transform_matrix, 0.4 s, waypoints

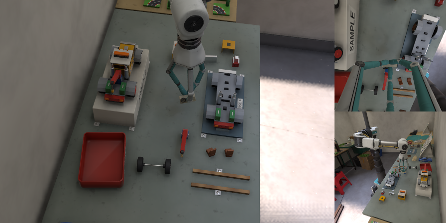R 591 -197 104, -6 -3 -100, -100 5 5, 8, tips 0 -11 197, 5 -2 198, -13 8 200. Camera 372 553 1016, 22 -58 -79, -92 -39 3
matrix: -0.044 -0.997 -0.056 0.591 -0.999 0.045 -0.026 -0.197 0.028 0.055 -0.998 0.104; gripper: 0.008; thumb: 0.000 -0.011 0.197; index: 0.005 -0.002 0.198; middle: -0.013 0.008 0.200

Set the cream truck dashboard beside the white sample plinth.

matrix: 0.119 -0.990 -0.082 0.652 -0.992 -0.116 -0.042 -0.108 0.032 0.087 -0.996 0.078; gripper: 0.000; thumb: 0.000 -0.008 0.196; index: -0.004 -0.001 0.195; middle: -0.003 0.001 0.195
